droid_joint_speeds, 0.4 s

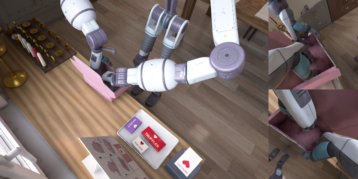R joints 90 30 -113 105 71 -77 74, 479 -67 830, -62 -23 -75, 78 -2 -63, 24, tips 65 45 150, 32 128 154, 8 50 80. L joints 77 44 -104 98 95 -34 -44, 550 79 782, -1 1 -100, -6 100 1, 31, tips 20 -35 152, 29 -86 154, 6 -86 154. Torso joints 552. Camera 956 562 1720, -44 -34 -83, -68 73 6

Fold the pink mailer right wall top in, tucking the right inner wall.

[0.01, 0.04, 0.00, 0.02, 0.00, 0.00, -0.02, 0.82, 0.000, 0.000, 0.000, 0.001, 0.008, -0.003, -0.001, 0.000, 0.001, 0.00, 0.00, 0.01, -0.01, 0.02, -0.01, -0.02, 0.70, 0.000, 0.000, 0.000, 0.000, 0.000, 0.000, 0.000, 0.000, 0.000, 0.000]
